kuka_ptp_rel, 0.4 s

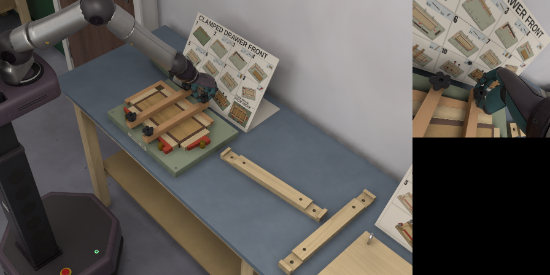R joints 52 60 20 84 19 7 -51, 575 -333 97, -1 1 -100, 97 -24 -1, 22, tips 10 27 123, 26 62 125, 5 66 124, -10 43 56, -22 41 51. Torso joints 830. Base. Camera -448 -1492 1440, 47 53 -71, 74 -67 0

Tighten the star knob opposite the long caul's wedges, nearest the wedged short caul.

PTP_REL {A1 -7.82, A2 -1.87, A3 -8.80, A4 1.83, A5 6.68, A6 -3.81, A7 8.90}
GRIP(7.2)
SET_thumb({thumb_x 1.2, thumb_y 0.0, thumb_z 0.1})
SET_index({index_x -0.4, index_y -2.5, index_z -0.6})
